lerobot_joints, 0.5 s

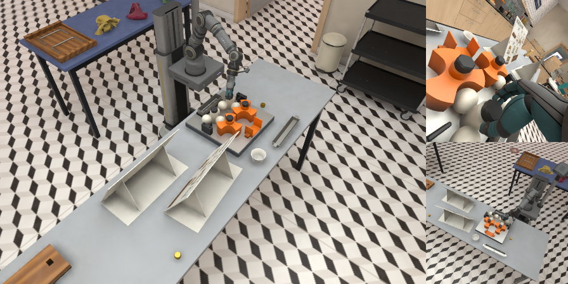R joints -3 14 -19 100 -35 52 77, 484 -185 136, -1 0 -100, 29 -96 -1, 44, tips 13 11 105, 20 67 105, 5 68 105. Torso joints 470. Base. Camera 1272 -1363 1334, -40 52 -75, 79 62 1
{"j1.pos": -3.4, "j2.pos": 14.2, "j3.pos": -18.7, "j4.pos": 100.0, "j5.pos": -34.6, "j6.pos": 51.8, "j7.pos": 77.4, "grip.pos": 54, "thumb_x.pos": 13.0, "thumb_y.pos": 11.0, "thumb_z.pos": 104.6, "index_x.pos": 20.2, "index_y.pos": 67.3, "index_z.pos": 105.3, "middle_x.pos": 5.2, "middle_y.pos": 67.7, "middle_z.pos": 105.4, "t1.pos": 470.3, "forward.pos": 0.0, "left.pos": 0.0, "turn_left.pos": 0.0}

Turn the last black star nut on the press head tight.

{"j1.pos": 18.0, "j2.pos": 6.7, "j3.pos": -8.9, "j4.pos": 108.8, "j5.pos": 9.5, "j6.pos": 28.7, "j7.pos": -13.7, "grip.pos": 54, "thumb_x.pos": 12.8, "thumb_y.pos": 10.8, "thumb_z.pos": 104.6, "index_x.pos": 20.3, "index_y.pos": 67.7, "index_z.pos": 105.3, "middle_x.pos": 5.2, "middle_y.pos": 68.0, "middle_z.pos": 105.4, "t1.pos": 470.3, "forward.pos": 0.0, "left.pos": 0.2, "turn_left.pos": 0.0}
